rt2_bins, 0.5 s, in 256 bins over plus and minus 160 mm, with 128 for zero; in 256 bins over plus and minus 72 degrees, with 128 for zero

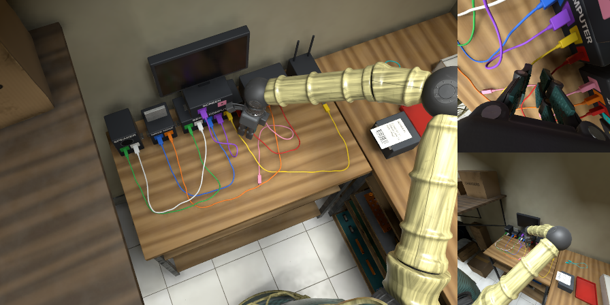R 742 -128 86, 2 11 -99, 69 -72 -6, 19. Camera 206 136 1320, 36 -13 -92, -36 -93 -1

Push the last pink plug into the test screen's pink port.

0 87 133 128 123 126 217 212
